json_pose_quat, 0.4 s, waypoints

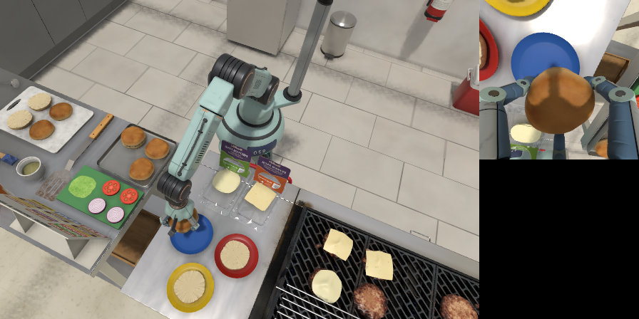R 358 -430 89, -1 -1 -100, -86 -51 1, 82, tips 0 -50 146, 42 24 147, -43 25 147. Base. Camera 790 -442 1121, -49 24 -84, 35 93 5
{"arm": {"position": [0.358, -0.430, 0.089], "rotation": [0.004, 0.869, -0.495, -0.003], "gripper": 0.082, "thumb": [0.000, -0.050, 0.146], "index": [0.042, 0.024, 0.147], "middle": [-0.043, 0.025, 0.147]}, "base": [0.000, 0.000, 0.000]}

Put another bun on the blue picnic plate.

{"arm": {"position": [0.390, -0.415, 0.032], "rotation": [0.002, 0.869, -0.495, -0.001], "gripper": 0.079, "thumb": [0.000, -0.049, 0.146], "index": [0.041, 0.024, 0.146], "middle": [-0.041, 0.024, 0.146]}}
